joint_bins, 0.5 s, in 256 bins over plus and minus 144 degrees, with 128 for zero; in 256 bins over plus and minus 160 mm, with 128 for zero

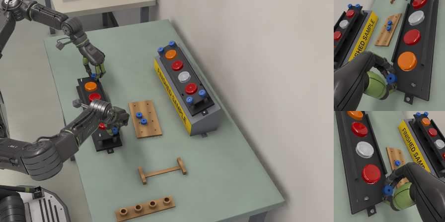R joints 137 50 -133 112 114 -40 3, 465 -164 73, -1 0 -100, 70 72 -1, 16, tips 14 31 124, 23 61 125, 5 63 124, -10 42 56, -22 42 51. L joints 117 56 -106 109 104 -54 2, 470 167 72, 0 1 -100, -64 77 1, 16, tips 16 -32 123, 25 -63 125, 5 -61 124, -10 -43 55, -22 -42 51. Torso joints 300. Base. Camera 211 -1257 1261, 28 66 -70, 94 -35 5

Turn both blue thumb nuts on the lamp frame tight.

132 120 127 135 102 117 188 4 128 128 128 128 128 128 128 128 128 128 128 128 128 128 128 118 122 138 113 146 112 85 2 128 128 128 128 128 128 128 128 128 128 128 128 128 128 128 129 128 128 128
